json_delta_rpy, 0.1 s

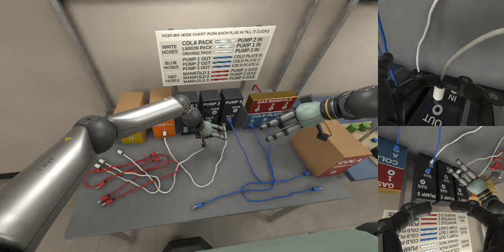R 489 -389 331, 55 37 -75, -57 82 -1, 25, tips 0 -22 129, 23 103 129, 0 21 130, -23 103 129. L 606 -181 107, 18 -45 -88, 20 89 -41, 1, tips 0 11 128, 23 -78 145, 0 -8 131, -23 -82 144. Base. Camera 133 -14 741, 66 -8 -75, -13 -99 0

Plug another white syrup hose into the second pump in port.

{"left": {"position": {"x": 3.3, "y": -0.8, "z": -13.6}, "rotation": {"roll": -1.7, "pitch": 1.0, "yaw": 3.5}, "grip": 0.00, "ring": {"ring_x": 0.0, "ring_y": 2.3, "ring_z": 1.6}}}
